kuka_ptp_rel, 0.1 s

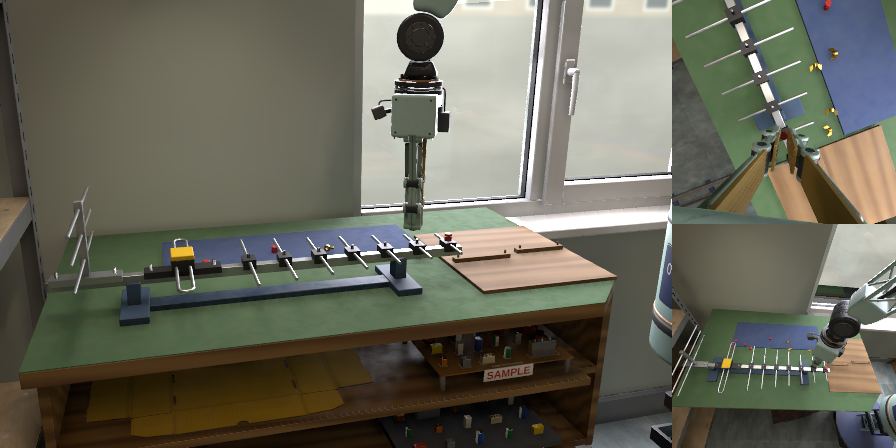R joints 21 34 125 0 21 7, 598 -216 936, 0 0 -100, -48 -88 0, 14. Torso joints 157. Base. Camera 1046 933 1293, -23 -93 -29, -97 24 0

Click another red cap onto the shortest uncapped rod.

PTP_REL {A1 -0.01, A2 0.40, A3 0.48, A4 0.01, A5 -0.88, A6 0.00}
GRIP(0.0)
